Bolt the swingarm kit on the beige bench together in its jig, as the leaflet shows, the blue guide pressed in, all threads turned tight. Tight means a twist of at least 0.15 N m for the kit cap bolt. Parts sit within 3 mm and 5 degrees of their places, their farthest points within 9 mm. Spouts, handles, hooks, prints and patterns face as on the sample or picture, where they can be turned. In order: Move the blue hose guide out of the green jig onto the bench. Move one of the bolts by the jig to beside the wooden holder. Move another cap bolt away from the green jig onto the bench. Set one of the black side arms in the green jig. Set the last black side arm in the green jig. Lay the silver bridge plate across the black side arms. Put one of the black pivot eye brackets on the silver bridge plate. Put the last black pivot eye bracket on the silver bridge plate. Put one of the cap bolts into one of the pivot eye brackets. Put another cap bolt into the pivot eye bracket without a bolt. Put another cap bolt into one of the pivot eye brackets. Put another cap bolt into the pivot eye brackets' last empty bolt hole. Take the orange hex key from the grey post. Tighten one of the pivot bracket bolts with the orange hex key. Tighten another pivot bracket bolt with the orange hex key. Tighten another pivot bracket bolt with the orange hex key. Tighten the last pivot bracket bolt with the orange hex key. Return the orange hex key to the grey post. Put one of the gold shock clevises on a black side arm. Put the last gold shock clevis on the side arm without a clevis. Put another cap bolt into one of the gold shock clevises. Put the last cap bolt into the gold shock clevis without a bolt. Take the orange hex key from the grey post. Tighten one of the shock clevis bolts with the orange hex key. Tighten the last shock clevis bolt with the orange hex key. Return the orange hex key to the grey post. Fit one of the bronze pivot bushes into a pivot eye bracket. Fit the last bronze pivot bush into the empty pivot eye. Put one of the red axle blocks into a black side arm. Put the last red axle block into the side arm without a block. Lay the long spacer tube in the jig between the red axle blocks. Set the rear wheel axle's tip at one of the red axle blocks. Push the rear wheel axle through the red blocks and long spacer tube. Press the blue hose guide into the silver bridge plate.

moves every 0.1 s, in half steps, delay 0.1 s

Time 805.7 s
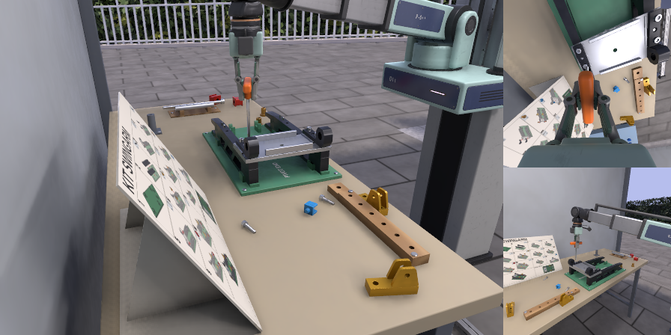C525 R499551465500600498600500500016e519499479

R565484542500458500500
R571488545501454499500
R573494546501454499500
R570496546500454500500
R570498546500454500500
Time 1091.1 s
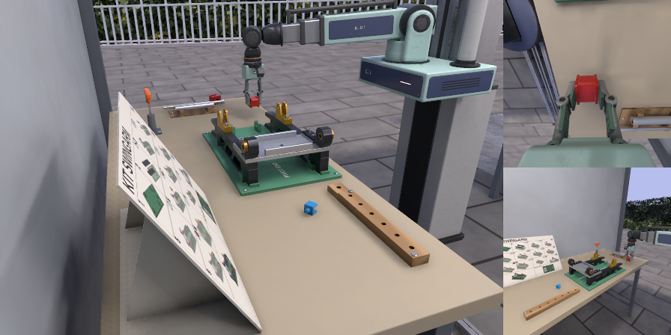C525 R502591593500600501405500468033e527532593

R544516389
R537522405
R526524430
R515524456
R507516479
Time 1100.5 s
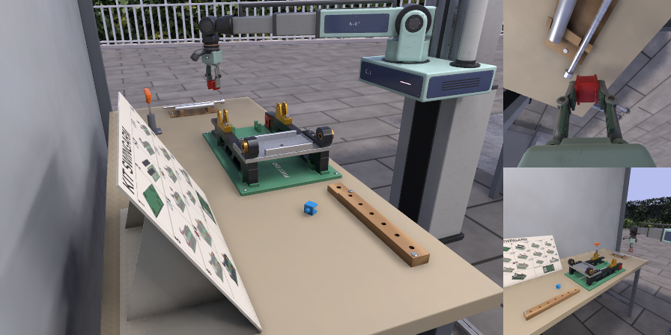C525 R460584640500600501419500559033e484527633

R509502383499452499500
R510506381497452500500
R510506378499454501500
R512508377499454501500
R510510375500454500500
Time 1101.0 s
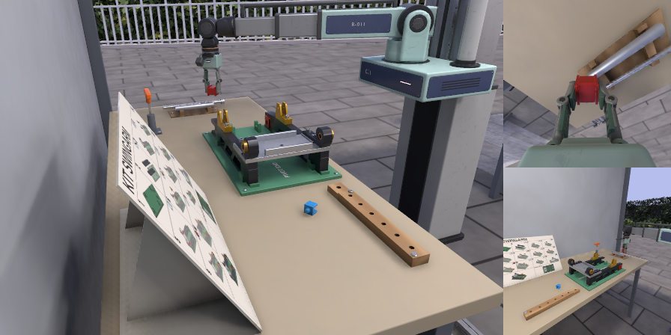C525 R461584617500600500405500530033e486527612

R510514373500454500500
R510516370500454500500
R510518367500454500500
R513520367499456499500
R513522367499460499500
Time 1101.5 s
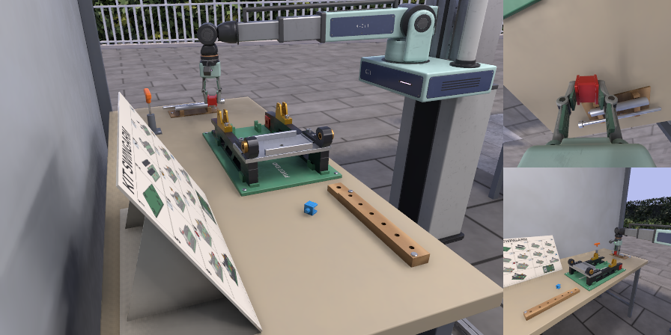C525 R464587586500600501400500492033e489530587

R513524370497466500500
R512528380499476501500
R512530394499484501500
R511530424
R508528452
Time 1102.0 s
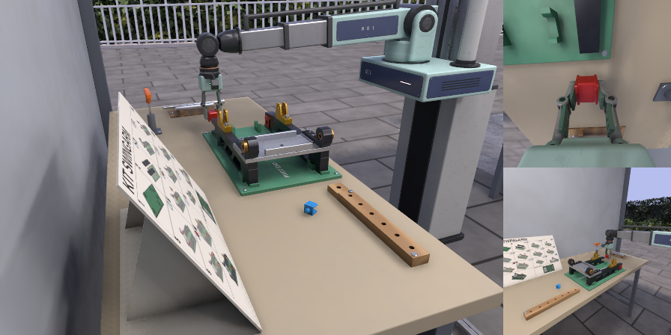C525 R466593559500600500405500469033e490534564

R504518479
hold
hold
hold
R499500496500492500500
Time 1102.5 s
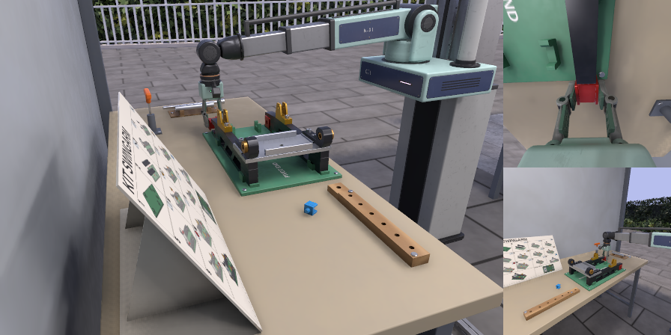C525 R467597553500600500405500468033e491538559

R498500490500484500500
R500500489500484500500
R503498491
R504498496
R507498499
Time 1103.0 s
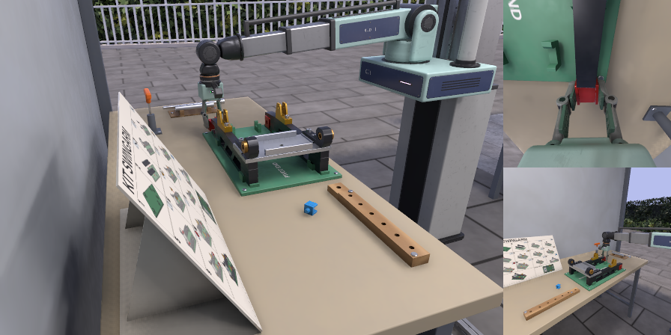C525 R467597551500600500408500461033e491538558

R507500499
R506500497
R506500497501504499500
R506500494501508499500
R506498491500512500500
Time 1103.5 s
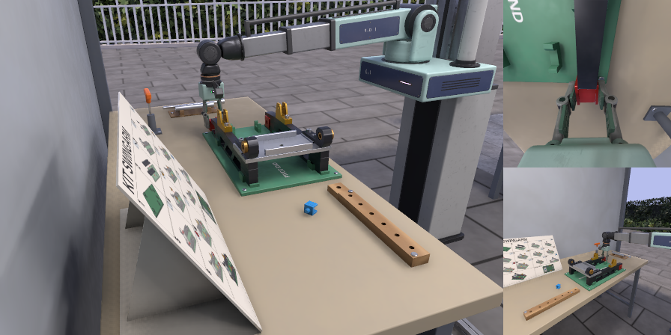C525 R467597551500600500408500462033e492538557

R506498491500512500500
R503498494
hold
hold
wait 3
R504498484
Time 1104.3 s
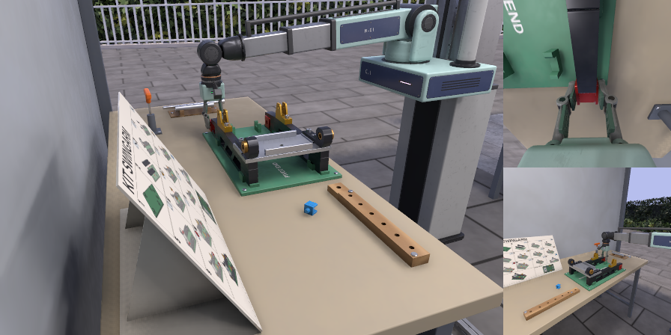C525 R468597549500600500405500468033e492538556

R510498470
R515498456
R517498455
R515498462
R511498472
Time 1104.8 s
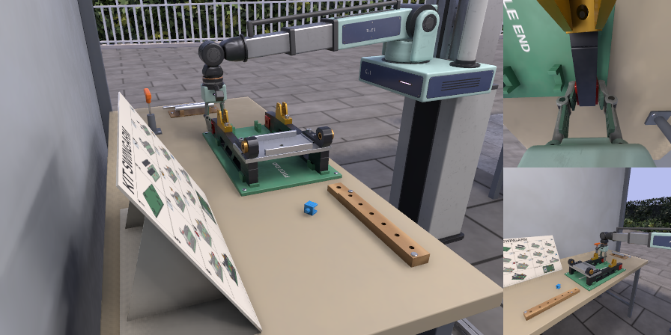C525 R470597542500600500405500468033e494538551

R507498484
hold
hold
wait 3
R500500500500500500510
R500500500500500500508
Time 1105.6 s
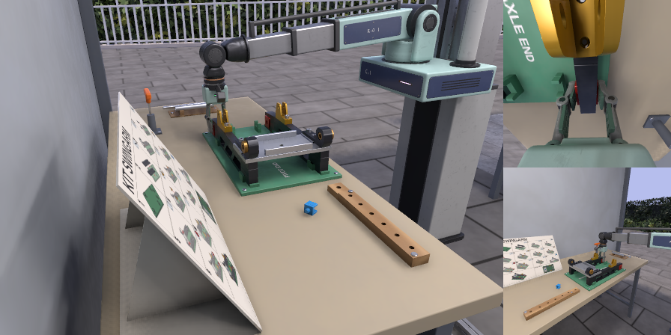C525 R471597539500600500405500468033e495538547

hold
hold
R500496500
R500482500
R500462500
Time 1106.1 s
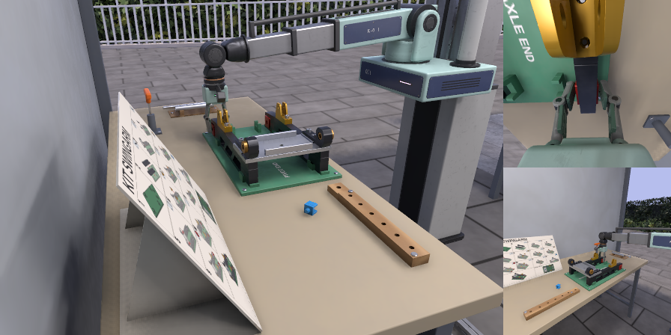C525 R471597539500600500405500468041e495538547

R499442501500502500500
R497432509500508500500
R490442524500520500500
R483458543500530500500
R476474555500540500500
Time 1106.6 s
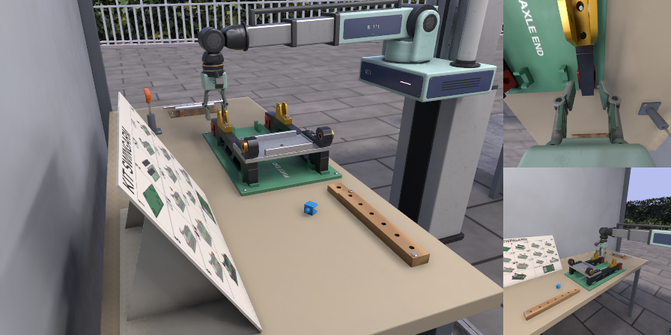C525 R471585541500600500404500472041e495528548

R475482560500544500500
R476488561500546500500
R475490562500544500500
R475492562500544500500
R474492564500544500500
